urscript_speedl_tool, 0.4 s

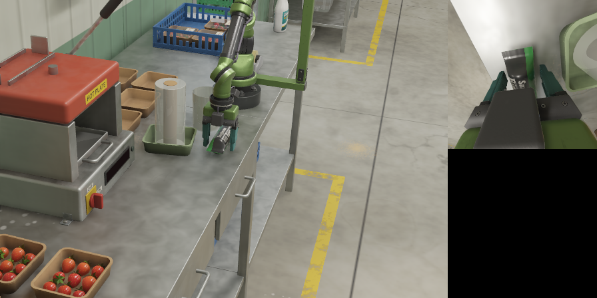R 26 912 1760, 0 100 0, -96 0 27, 71. Camera 938, 2 47 88, 100 -4 0

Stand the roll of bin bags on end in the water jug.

speedl(in_tool([0.000, 0.000, -0.001, 0.00, 0.00, 0.01]), a=5)
rq_move(147)
